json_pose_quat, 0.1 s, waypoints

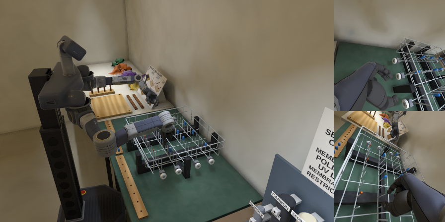R 512 -278 197, 1 0 -100, 29 96 1, 10, tips 15 29 124, 15 65 126, 6 43 74, -10 40 66, -21 39 59. L 536 251 172, -16 -87 -47, -90 -6 43, 46, tips 14 -16 124, 23 -77 125, 6 -78 125, -10 -40 66, -22 -39 59. Base. Camera 264 -1348 986, 21 85 -48, 97 -23 0
{"right": {"position": [0.512, -0.278, 0.197], "rotation": [0.007, 0.147, 0.989, 0.003], "gripper": 0.010, "thumb": [0.015, 0.029, 0.124], "index": [0.015, 0.065, 0.126], "middle": [0.006, 0.043, 0.074], "ring": [-0.010, 0.040, 0.066], "little": [-0.021, 0.039, 0.059]}, "left": {"position": [0.536, 0.251, 0.172], "rotation": [0.467, 0.695, -0.502, 0.219], "gripper": 0.046, "thumb": [0.014, -0.016, 0.124], "index": [0.023, -0.077, 0.125], "middle": [0.006, -0.078, 0.125], "ring": [-0.010, -0.040, 0.066], "little": [-0.022, -0.039, 0.059]}, "base": [0.000, 0.000, 0.000]}

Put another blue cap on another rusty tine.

{"right": {"position": [0.440, -0.204, 0.227], "rotation": [0.023, 0.076, 0.997, 0.015], "thumb": [0.016, 0.030, 0.124]}, "left": {"position": [0.537, 0.250, 0.171], "rotation": [0.470, 0.694, -0.500, 0.220], "gripper": 0.047}}
